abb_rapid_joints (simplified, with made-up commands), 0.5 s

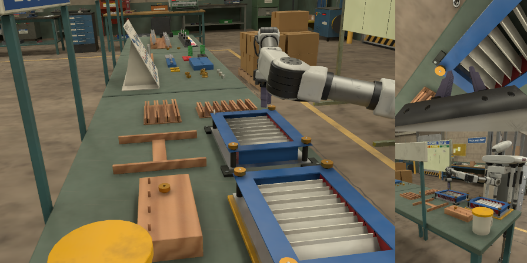R joints 18 99 82 87 82 98 109, 506 -494 112, 0 0 -100, 57 82 0, 38. Torso joints 676. Base. Camera 897 719 488, -11 -93 -36, -99 13 -3
MoveAbsJ [18.0,98.6,82.2,86.5,82.0,98.2,109.0], v10, fine, tool0;
g_MoveTo 37.9;
Set_torso [676.4];
Set_base [0.0,0.0,0.0];

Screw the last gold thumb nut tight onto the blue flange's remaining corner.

MoveAbsJ [0.2,98.0,80.6,95.1,81.1,98.7,103.7], v300, fine, tool0;
Set_base [0.0,-0.1,0.0];
